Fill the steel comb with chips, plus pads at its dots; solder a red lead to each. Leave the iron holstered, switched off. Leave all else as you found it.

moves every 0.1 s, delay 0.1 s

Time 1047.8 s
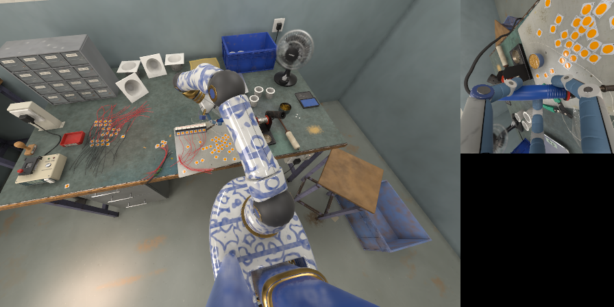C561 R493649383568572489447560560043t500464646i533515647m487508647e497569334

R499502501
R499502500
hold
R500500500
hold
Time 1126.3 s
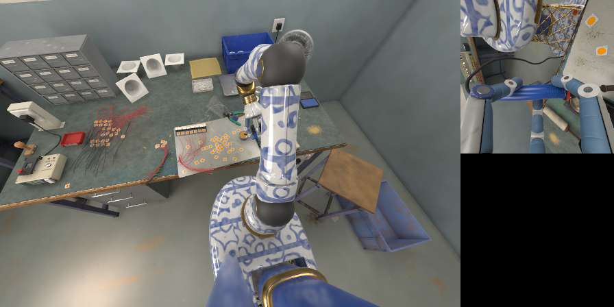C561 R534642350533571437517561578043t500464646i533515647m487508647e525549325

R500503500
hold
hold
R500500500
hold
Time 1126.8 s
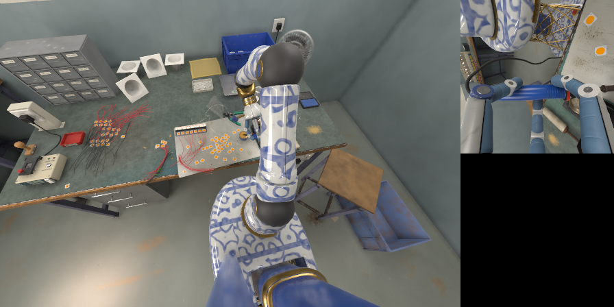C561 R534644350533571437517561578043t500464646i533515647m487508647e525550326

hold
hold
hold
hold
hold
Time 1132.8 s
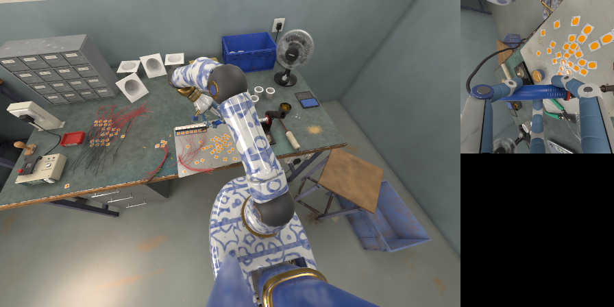C561 R486643374564575481452558566043t500464646i533515647m487508647e497565331

R473512515501492497500
R486507508501496497500
hold
R500500501500499500500
hold
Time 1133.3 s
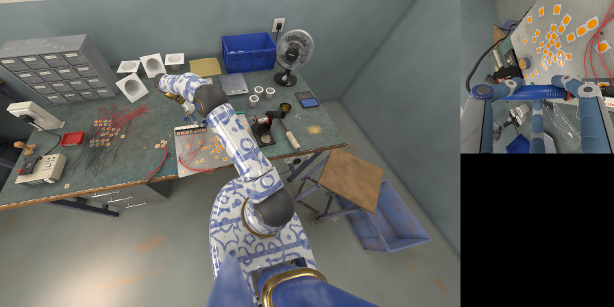C561 R474648381568572489447560560043t500464646i533515647m487508647e486579333

R500500500
hold
hold
hold
hold
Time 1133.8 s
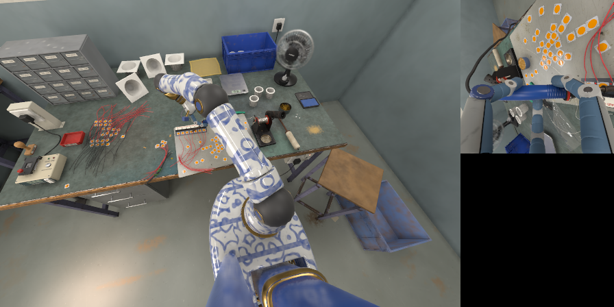C561 R474648381568572489446560560043t500464646i533515647m487508647e486578333

R500501499
R500503498
R500503499
R500503499
R500502500
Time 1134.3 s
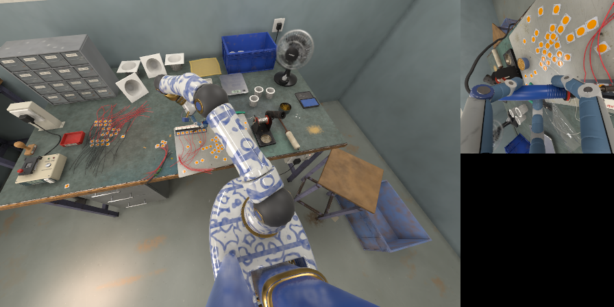C561 R474649381568572489446560559043t500464646i533515647m487508647e486578333

R500502500
hold
hold
hold
hold
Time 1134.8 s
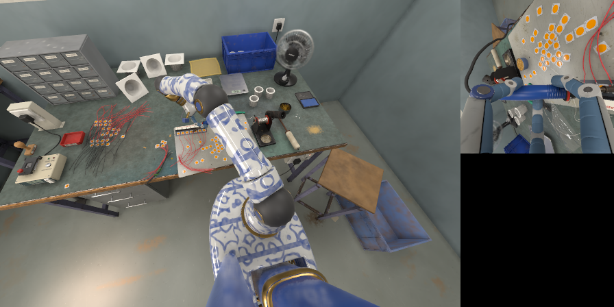C561 R474650381568573489446560559043t500464647i533515647m487508647e486579333

hold
hold
hold
hold
hold
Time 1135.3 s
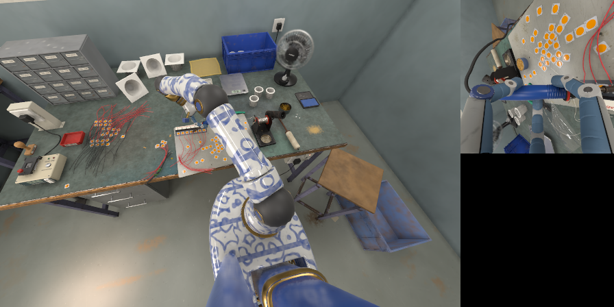C561 R474650381568573489446560559043t500464647i533515647m487508647e486579333

hold
R501499499
hold
R501500500
hold
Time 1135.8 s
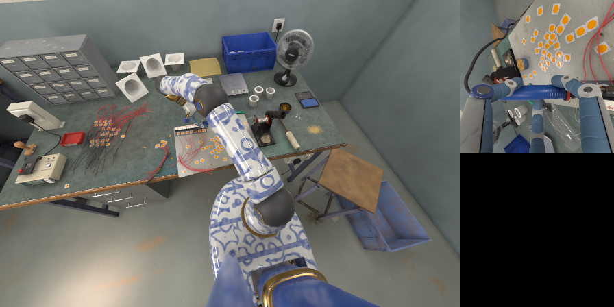C561 R475650380568573489446560559043t500464647i533515647m487508647e486578333

hold
hold
hold
hold
hold
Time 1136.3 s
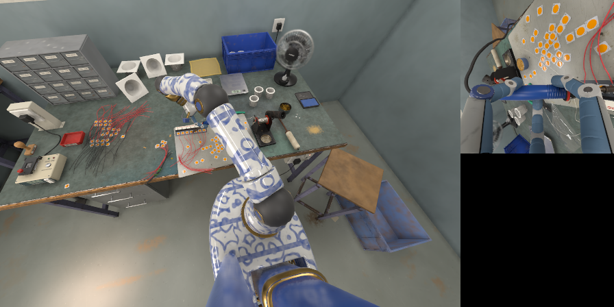C561 R475650381568573489446560559043t500464647i533515647m487508647e486578333

hold
hold
hold
hold
hold
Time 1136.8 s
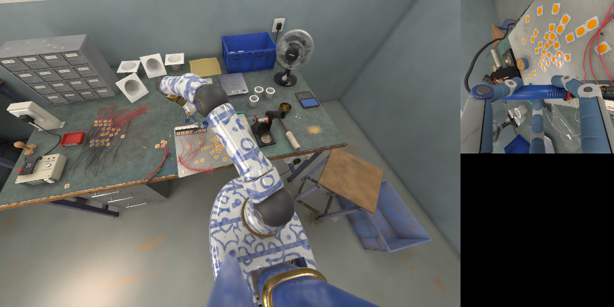C561 R475650381568573489446560559043t500464647i533515647m487508647e486578333

hold
hold
hold
hold
hold
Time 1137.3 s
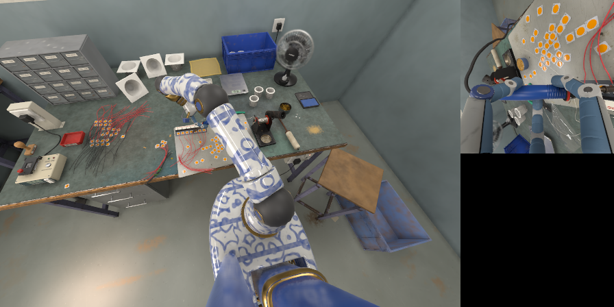C561 R475650381568573489446560559043t500464647i533515647m487508647e486578333

hold
hold
hold
hold
hold
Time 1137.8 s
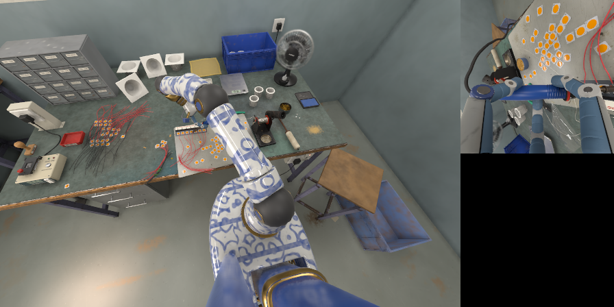C561 R475650381568573489446560559043t500464647i533515647m487508647e486578333

hold
hold
hold
hold
hold
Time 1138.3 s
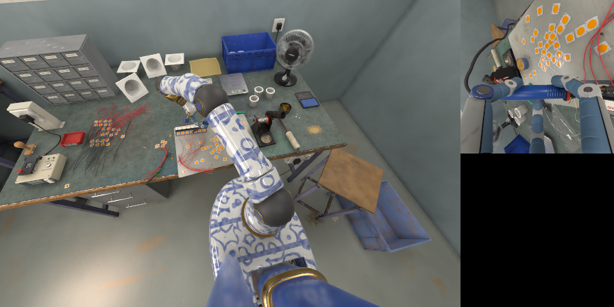C561 R475650381568573489446560559043t500464647i533515647m487508647e486578333

hold
hold
hold
hold
hold
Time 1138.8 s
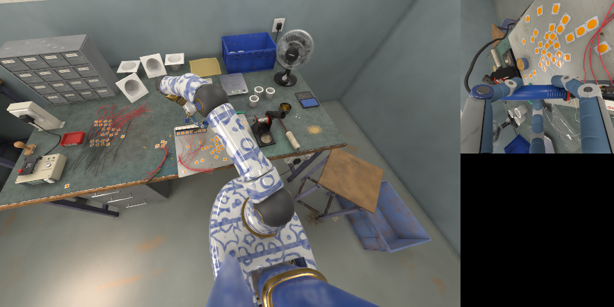C561 R475650381568573489446560559043t500464647i533515647m487508647e486578333

hold
hold
hold
hold
hold
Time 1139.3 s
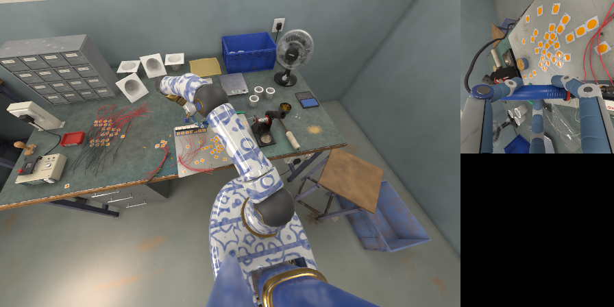C561 R475650381568573489446560559043t500464647i533515647m487508647e486578333

hold
hold
hold
hold
hold
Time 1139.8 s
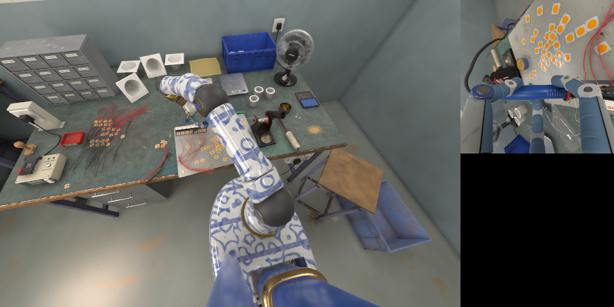C561 R475650381568573489446560559043t500464647i533515647m487508647e486578333

hold
hold
hold
hold
hold
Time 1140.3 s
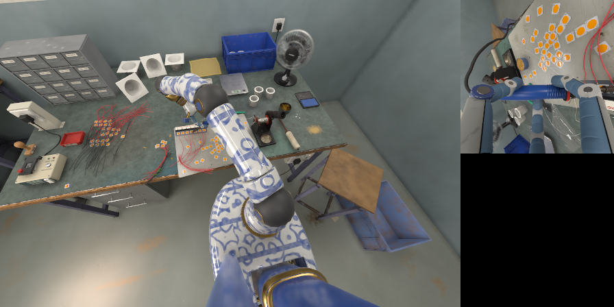C561 R475650381568573489446560559043t500464647i533515647m487508647e486578333

R500498500
R501497500
R504495500
R506494500
R505496501
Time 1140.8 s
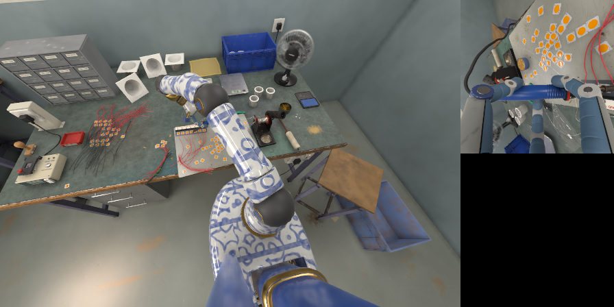C561 R475650381568573489446560559043t500464646i533515647m487508647e487578333

hold
hold
hold
R500499499
hold
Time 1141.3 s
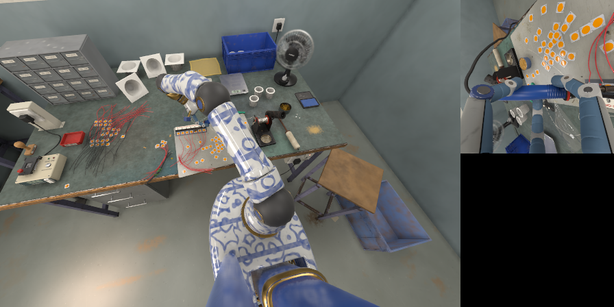C561 R476648381568572489446560559043t500464646i533515647m487508647e488577333

hold
hold
hold
R498499500
R496500500
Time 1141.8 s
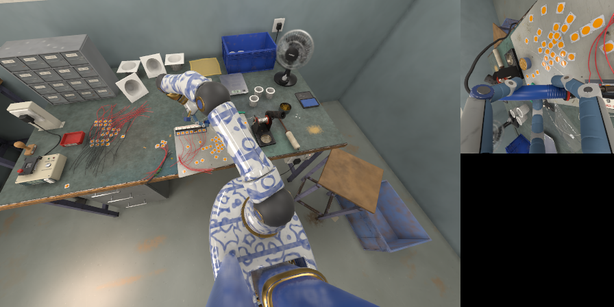C561 R476648381568572489446560559043t500464646i533515647m487508647e488576333

hold
R498501499
hold
hold
hold
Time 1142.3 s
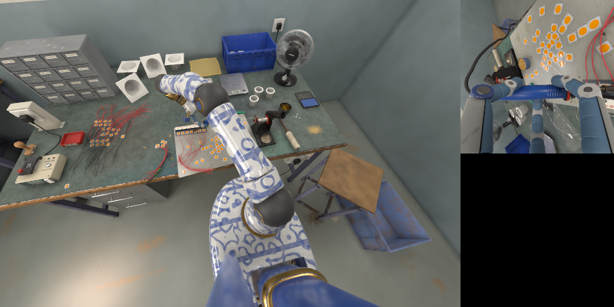C561 R475649381568572489446560559043t500464646i533515647m487508647e487577333

hold
hold
hold
hold
R500500500
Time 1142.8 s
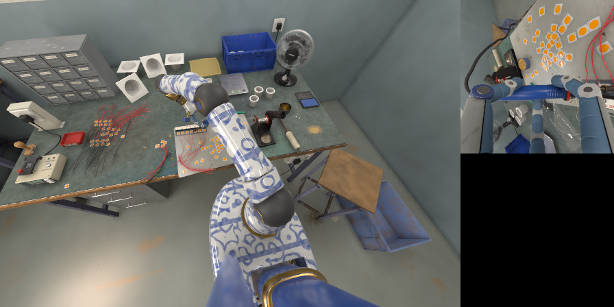C561 R475649381568572489446560559043t500464646i533515647m487508647e487577333

R500501500
hold
R500501499
R500502499
hold
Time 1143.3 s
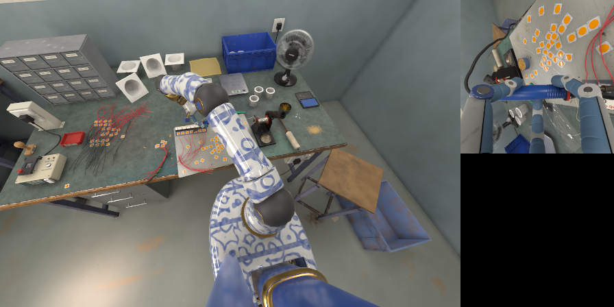C561 R475649381568572489446560559043t500464646i533515647m487508647e487578333

hold
hold
hold
hold
hold
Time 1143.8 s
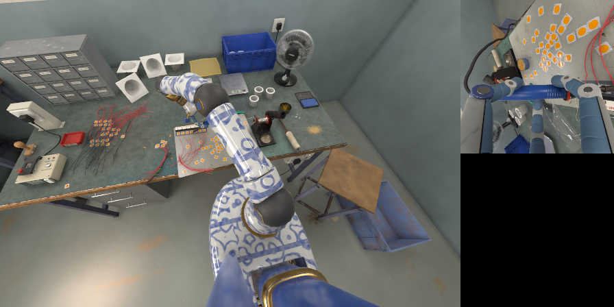C561 R475650380568572489446560559043t500464646i533515647m487508647e487578333

hold
hold
R501501500
hold
R500501499
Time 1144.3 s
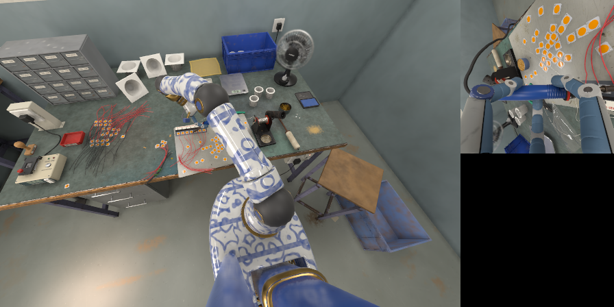C561 R475650380568572489446560559043t500464646i533515647m487508647e487578333

R499501499
hold
hold
hold
hold
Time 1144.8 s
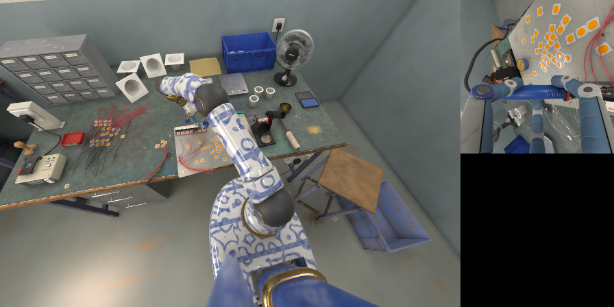C561 R475650380568573489446559559043t500464647i533515647m487508647e487578333

hold
hold
hold
hold
hold
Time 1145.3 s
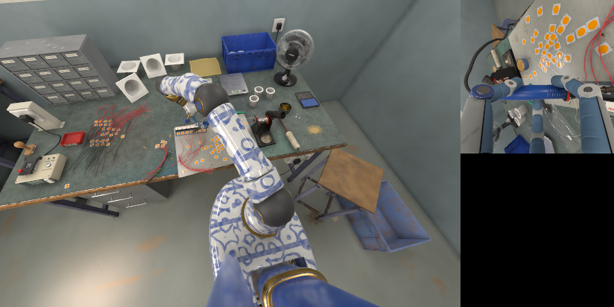C561 R475650380568573489446559559043t500464647i533515647m487508647e487578333

hold
hold
hold
hold
hold
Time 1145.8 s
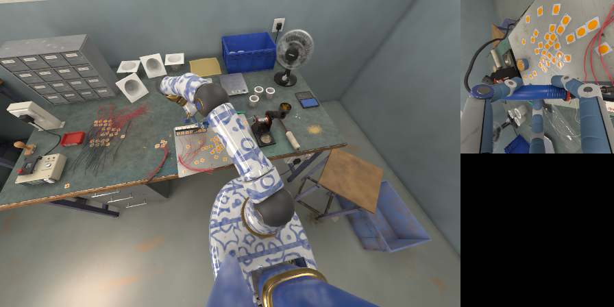C561 R475650380568573489446559559043t500464647i533515647m487508647e487578333

hold
hold
hold
hold
hold
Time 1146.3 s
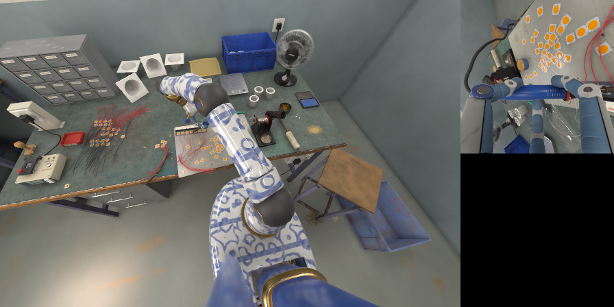C561 R475650380568573489446559559043t500464647i533515647m487508647e487578333

hold
hold
hold
hold
hold
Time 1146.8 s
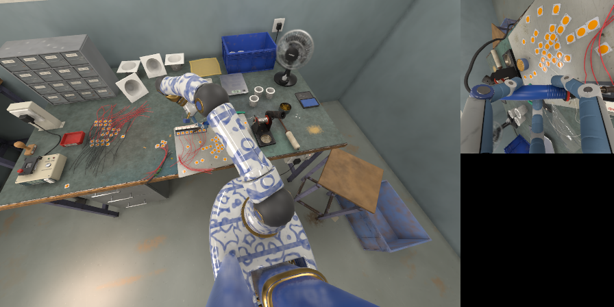C561 R475650380568573489446559559043t500464647i533515647m487508647e487578333

hold
hold
hold
hold
hold
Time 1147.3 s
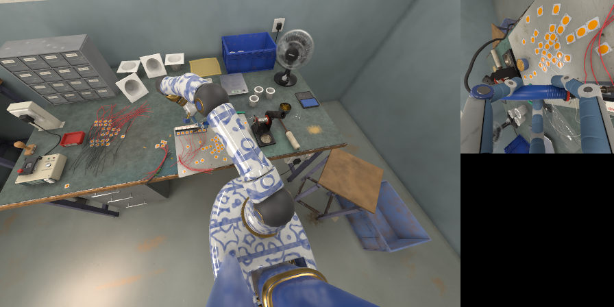C561 R475650380568573489446559559043t500464647i533515647m487508647e487578333

hold
hold
hold
hold
hold
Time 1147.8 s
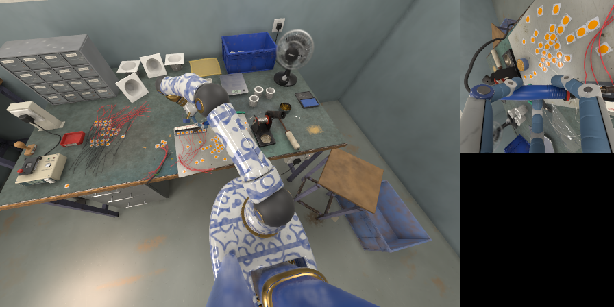C561 R475650380568573489446559559043t500464647i533515647m487508647e487578333

hold
hold
hold
hold
hold
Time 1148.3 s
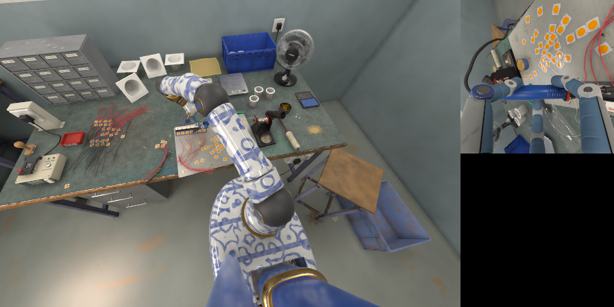C561 R475650380568573489446559559043t500464647i533515647m487508647e487578333

hold
hold
hold
hold
R500499500
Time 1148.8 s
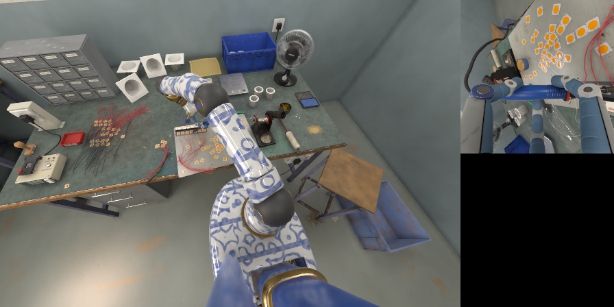C561 R475650380568573489446559559043t500464647i533515647m487508647e487578333

hold
hold
hold
hold
hold
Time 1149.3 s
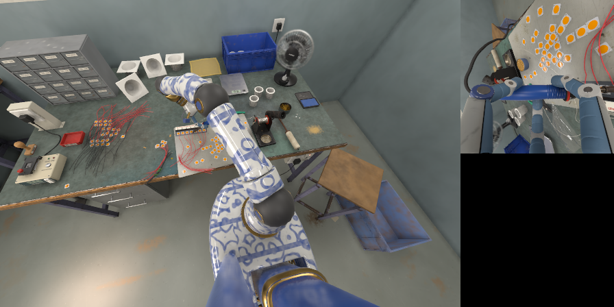C561 R475650380568573489446560559043t500464647i533515647m487508647e487578333

hold
hold
hold
hold
hold
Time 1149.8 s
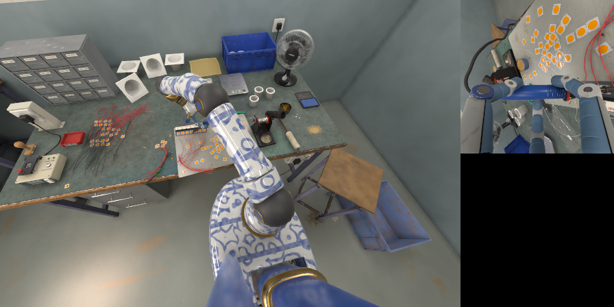C561 R475650380568573489446560559043t500464647i533515647m487508647e487578333

hold
hold
hold
hold
hold
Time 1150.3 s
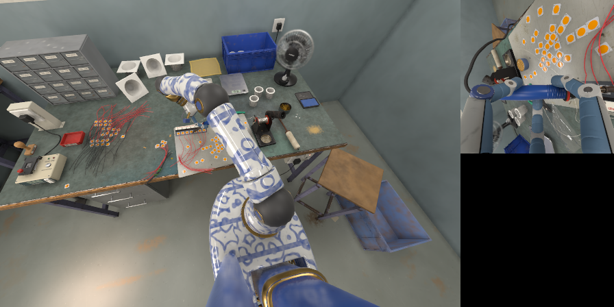C561 R475650380568573489446560559043t500464647i533515647m487508647e487578333

hold
hold
hold
hold
hold
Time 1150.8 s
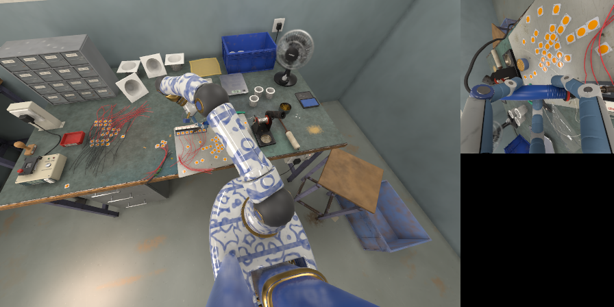C561 R475650380568573489446560559043t500464647i533515647m487508647e487578333

hold
hold
hold
hold
hold
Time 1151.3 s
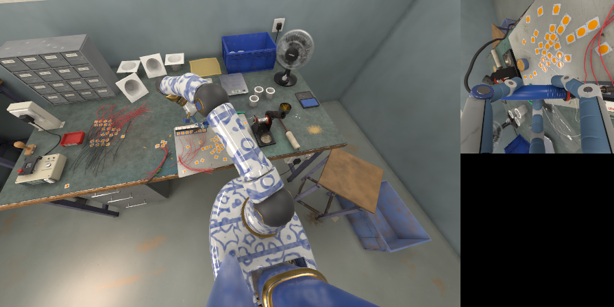C561 R475650380568573489446560559043t500464647i533515647m487508647e487578333

hold
hold
hold
hold
hold
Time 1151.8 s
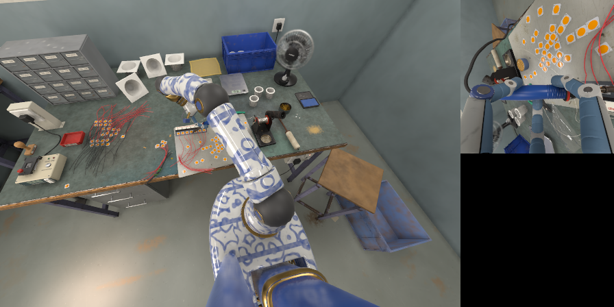C561 R475650380568573489446560559043t500464647i533515647m487508647e487578333

hold
hold
hold
hold
hold
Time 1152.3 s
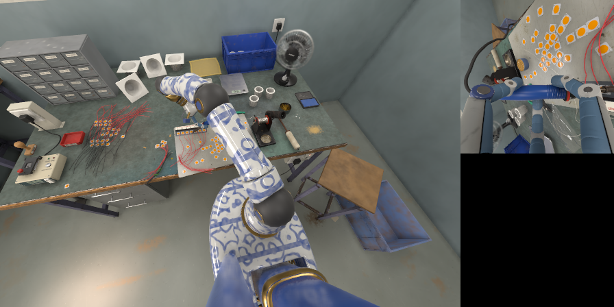C561 R475650380568573489446560559043t500464647i533515647m487508647e487578333

hold
hold
hold
hold
hold
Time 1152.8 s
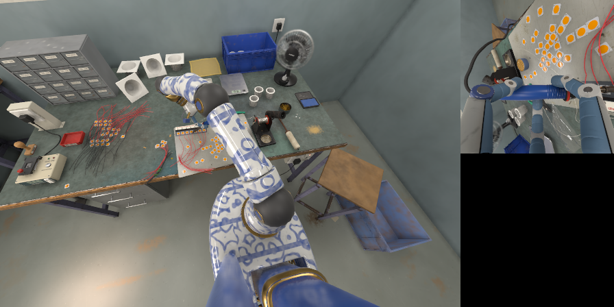C561 R475650380568573489446560559043t500464647i533515647m487508647e487578333

hold
hold
hold
hold
hold
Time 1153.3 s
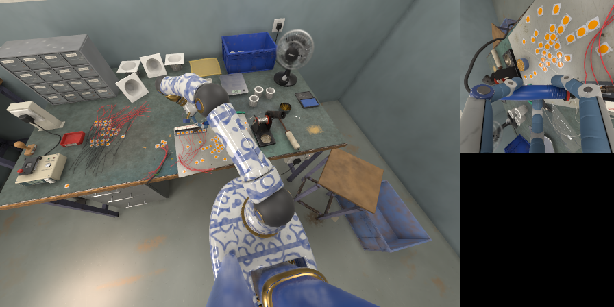C561 R475650380568573489446560559043t500464647i533515647m487508647e487578333

R500499500
R500498500
hold
R500498499
hold
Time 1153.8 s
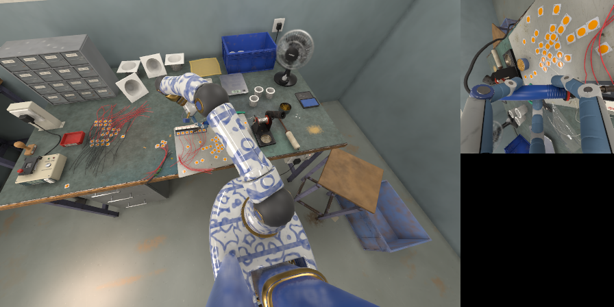C561 R475650380568573489446560559043t500464647i533515647m487508647e486578333

R500498500
R501497500
R504496501
R506495501
hold
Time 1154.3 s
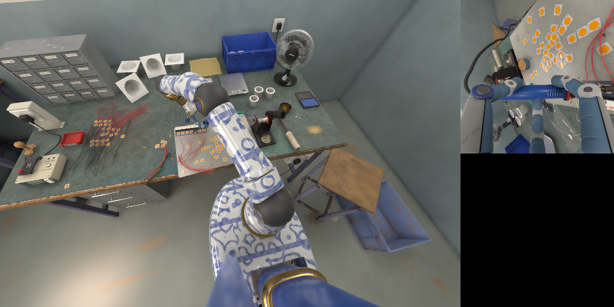C561 R476649380568572489446560559043t500464647i533515647m487508647e487577333

R502498500
hold
hold
hold
hold
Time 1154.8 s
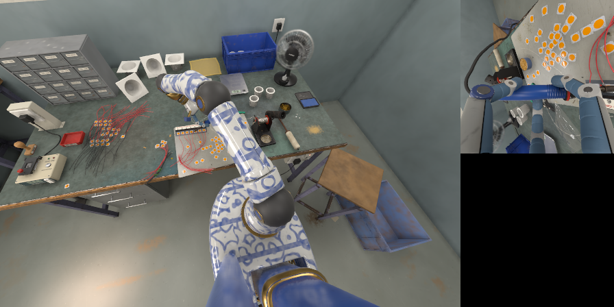C561 R477648380568572489446560559043t500464647i533515647m487508647e488576333

hold
hold
hold
R497494501
R492490503
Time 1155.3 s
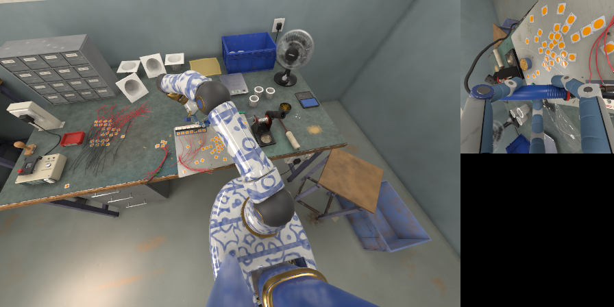C561 R477648380568572489446560559043t500464647i533515647m487508647e488576333

R484492504500501503500
R478500505501502507500
R476508504502504512500
R478514503502506515500
R484514503502505514500
